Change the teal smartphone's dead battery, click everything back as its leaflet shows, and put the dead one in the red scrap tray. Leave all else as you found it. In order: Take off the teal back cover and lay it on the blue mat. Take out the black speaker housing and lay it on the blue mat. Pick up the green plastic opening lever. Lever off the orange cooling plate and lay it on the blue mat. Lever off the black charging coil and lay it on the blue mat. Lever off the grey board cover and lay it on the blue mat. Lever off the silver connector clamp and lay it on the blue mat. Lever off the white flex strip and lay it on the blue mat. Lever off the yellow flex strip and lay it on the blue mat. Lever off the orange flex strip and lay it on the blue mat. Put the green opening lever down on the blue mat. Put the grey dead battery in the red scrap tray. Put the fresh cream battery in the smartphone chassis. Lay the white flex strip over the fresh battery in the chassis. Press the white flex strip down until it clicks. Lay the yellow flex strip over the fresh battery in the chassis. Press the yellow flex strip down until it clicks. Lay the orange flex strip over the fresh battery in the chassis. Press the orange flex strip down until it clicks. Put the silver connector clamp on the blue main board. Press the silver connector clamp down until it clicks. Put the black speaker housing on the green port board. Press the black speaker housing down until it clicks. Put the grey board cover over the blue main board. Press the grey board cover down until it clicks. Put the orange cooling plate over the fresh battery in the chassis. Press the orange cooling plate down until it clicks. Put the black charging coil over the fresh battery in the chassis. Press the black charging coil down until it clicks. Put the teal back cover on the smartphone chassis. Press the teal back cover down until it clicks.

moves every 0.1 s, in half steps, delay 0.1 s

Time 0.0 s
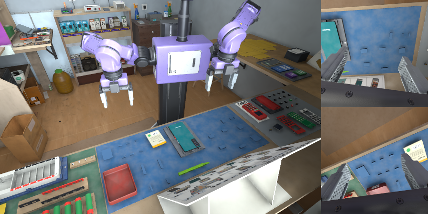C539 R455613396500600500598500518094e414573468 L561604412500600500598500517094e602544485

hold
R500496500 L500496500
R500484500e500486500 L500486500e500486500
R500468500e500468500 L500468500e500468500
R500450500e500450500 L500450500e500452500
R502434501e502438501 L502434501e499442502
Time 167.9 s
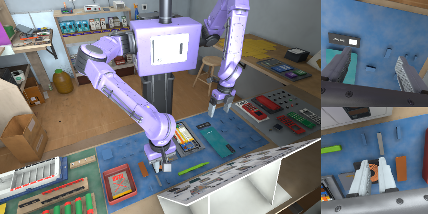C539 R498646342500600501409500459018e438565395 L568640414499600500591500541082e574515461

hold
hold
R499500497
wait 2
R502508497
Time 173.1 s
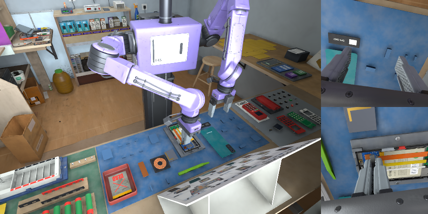C539 R526646375500600500454500589007e449563395 L568640414499600500591500541082e574516461

R504510505
hold
hold
hold
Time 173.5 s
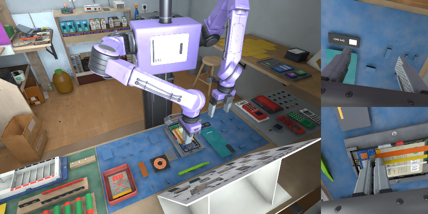C539 R527648376500600500459500591007e450564395 L568640414499600500591500541082e574516461

hold
R498502499
R498504499
R498508499
R500510500
R499510502
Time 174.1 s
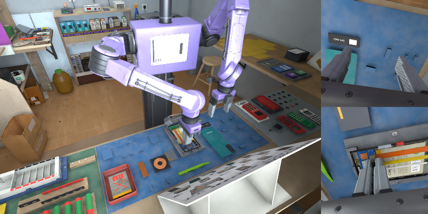C539 R527649376501600500459500591007e450565395 L568640414499600500591500541082e574516461

R499510502
R500508500
R500506500500500500506
hold
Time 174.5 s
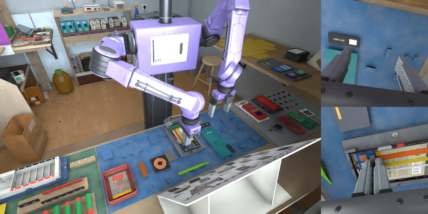C539 R527650376500600500459500591007e450566395 L568640414499600500591500541082e574516461

R500502500
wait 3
R500498500
hold
R500494500
R500492500
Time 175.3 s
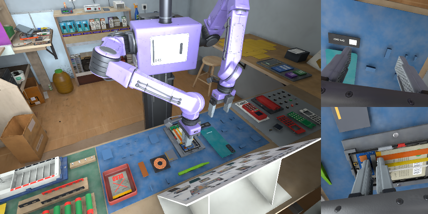C539 R527650376500600500459500591013e450566395 L568640414499600500591500541082e574516461

R500492500
R500494500500500500497
R500496500
R500498500500500500497
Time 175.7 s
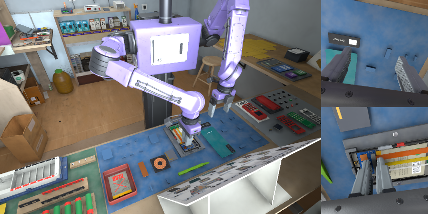C539 R527649376501600500459500591010e450565395 L568640414499600500591500541082e574516461

hold
R499500502499500502495
R499504502
R499508502
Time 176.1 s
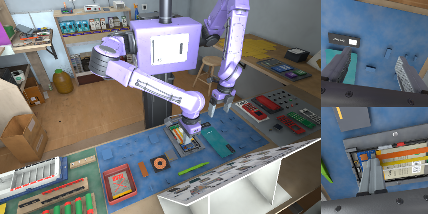C539 R527649376500600500459500591000e450565395 L568640414499600500591500541082e574516461

R500510500
R500512500
R500512500
R500516500
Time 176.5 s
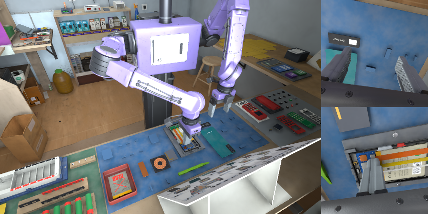C539 R527650376500600500459500591000e451565395 L568640414499600500591500541082e574516461

R500518500
hold
hold
hold
hold
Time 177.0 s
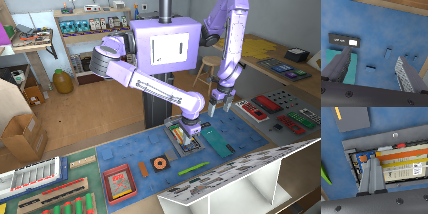C539 R527650376500600499459501591000e451566395 L568640414500600500591500541082e574516461

R500512500
R500506500
R498492499
R493478496502500501514 L499500497
R473466484 L491504495
R450462470500500500526 L479506492
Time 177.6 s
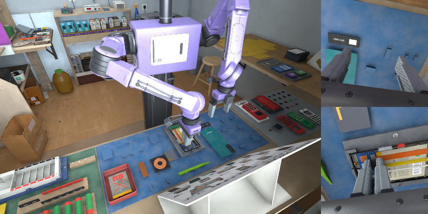C539 R526648375499600500459500591014e449564395 L568640414499600500591501541082e574516461

R421474453 L458514484
R399490435500500500520 L441520474
R387502428 L429526467
R387508428500500500507 L425528465
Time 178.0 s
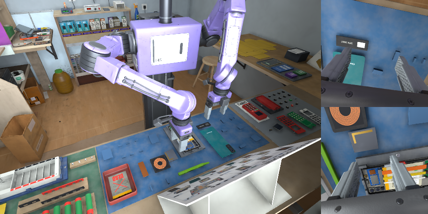C539 R515645369500600500459500591056e442562395 L562642411500600500591500541082e571517458

R405506441 L435524473
R431504456 L448518481
R459502475 L469510489
R479502488
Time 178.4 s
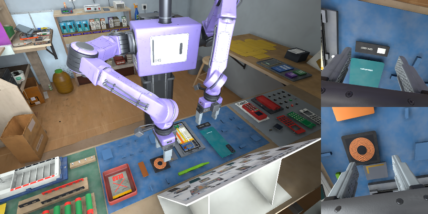C539 R500646359500600500459500591063e431563397 L552646407500600500591500541082e564521453

hold
hold
hold
L502508501
L502518501
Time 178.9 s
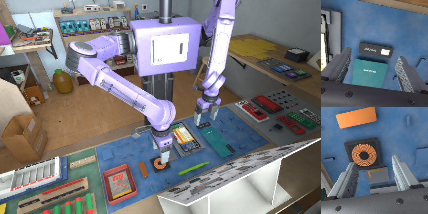C539 R499646358500600500459500591063e430563397 L551646406499600500591500541082e563522452

L503532502
L503540502
L502540504
L501534503498500499500
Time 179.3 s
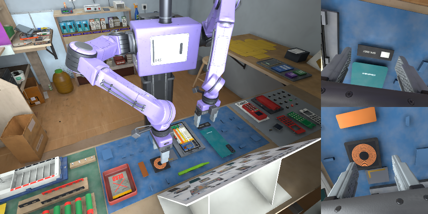C539 R499646358500600500459500591063e430563397 L552650407499600500591500541082e562524450

L501524503
L500514500
L500508500
hold
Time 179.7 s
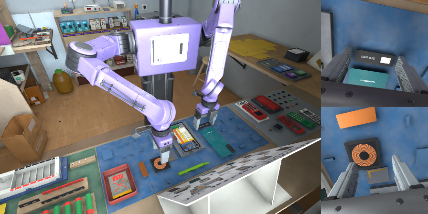C539 R499646358500600500459500591063e430563397 L552655407500600500591500541082e561527448

hold
L500500500500500500484
hold
hold
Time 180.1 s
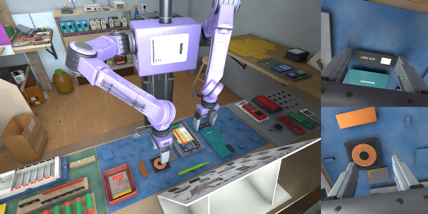C539 R499646358500600500459500591063e430563397 L552655407500600500591500541071e561527447

hold
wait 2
Le515502498
Le535504495
Le555508493
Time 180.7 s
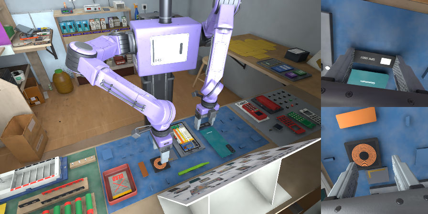C539 R499646358500600500459500591063e430563397 L552655407500600500591500541071e562527447

Le567512493
Le574516493
Le579520496
Le584526496
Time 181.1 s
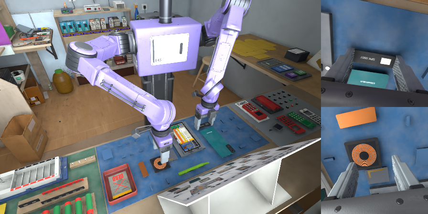C539 R499646358500600500459500591063e430563397 L552655407500600500591500541071e571528446

Le588534497
L503496499e574530500
L503492499e552518503
L501480498e529502510
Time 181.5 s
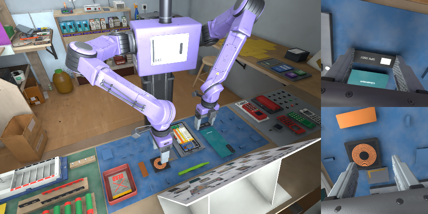C539 R499646358500600500459500591063e430563397 L552655407500600500591500541071e584533446

L497464501e516486516
L483450497e503478518
L463446496e489476514
L431456491e463484499
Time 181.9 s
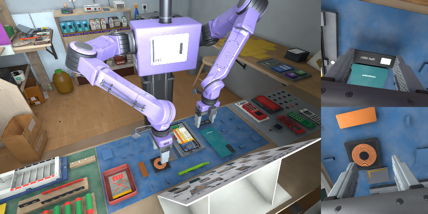C539 R499646358500600500459500591063e430563397 L551649407500600499591500541071e587532448

L396472487e437498481
L371488482e416510469
L358500481e405522464
L368508484e417530464
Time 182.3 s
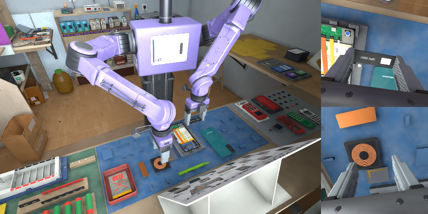C539 R499646358500600500459500591063e430563397 L533645404501600500591500541071e576531445

L389514487e432534469
L423516492e454530475
L456516495
L480512498
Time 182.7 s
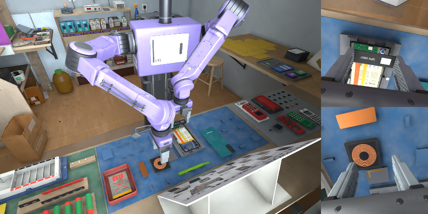C539 R499646358500600500459500591063e430563397 L518647402500600500591500541071e567535441

hold
hold
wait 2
L500502500
L500504500
